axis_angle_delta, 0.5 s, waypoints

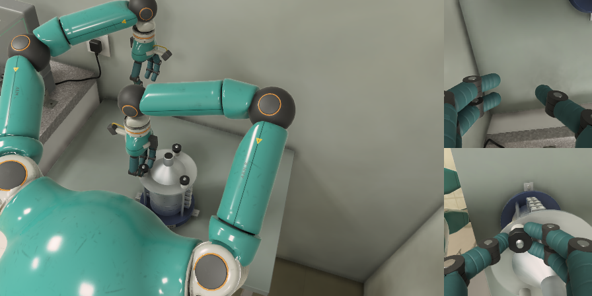R 307 58 200, 2 -4 -100, 100 6 2, 15, tips 0 -16 145, 12 14 146, -12 17 146. L 561 186 264, 0 0 -100, -100 9 0, 37, tips 0 28 146, 12 -27 146, -12 -26 146. Base. Camera -238 -270 999, 65 15 -74, 35 -93 12

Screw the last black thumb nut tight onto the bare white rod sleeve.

right position: 0.0 0.2 0.2; rotation: 0.03 -0.04 -1.00 37.4; gripper: 0.0; thumb: 0.0 2.7 -1.5; index: 0.0 -2.3 -1.0; middle: 0.0 -2.2 -1.0
left position: 0.0 0.0 0.0; gripper: 3.7; thumb: 0.0 0.0 0.0; index: 0.0 0.0 0.0; middle: 0.0 0.0 0.0
